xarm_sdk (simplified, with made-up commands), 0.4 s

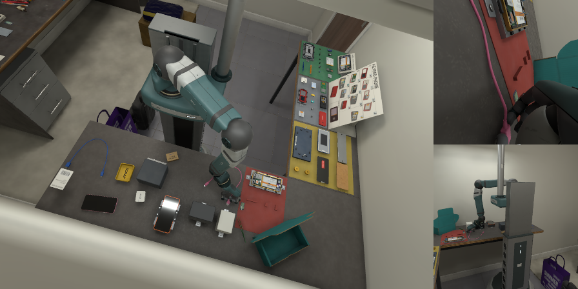R 345 374 0, 53 0 -85, 1 100 0, 6, tips 17 31 107, 18 61 108, 6 43 74. Base. Camera 591 208 1102, -45 2 -89, -22 97 14
arm.set_servo_cartesian([345.2, 374.3, 0.1, 179.9, 32.0, 179.4])
arm.set_gripper_position(54)
arm.move_thumb(17.4, 30.8, 106.7)
arm.move_index(18.1, 60.5, 107.9)
arm.move_middle(5.7, 43.4, 74.0)
base.move(0.0, 0.0, 0.0)

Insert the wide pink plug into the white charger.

arm.set_servo_cartesian([345.1, 373.0, -1.5, 180.2, 32.0, 179.5])
arm.set_gripper_position(0)
arm.move_thumb(20.4, 52.7, 94.4)
arm.move_index(22.4, 39.8, 94.4)
arm.move_middle(6.7, 43.4, 71.0)
